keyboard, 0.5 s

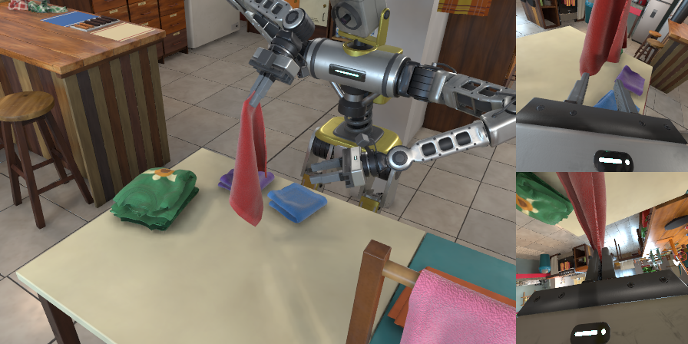R -10 446 956, -52 71 -48, 68 0 -73, 3. L 151 637 935, -94 31 15, 15 -1 99, 46. Base. Camera 1659, 0 56 83, 100 -1 0

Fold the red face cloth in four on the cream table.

R> x1 L> a50 f3 w3 i1 e14 j2
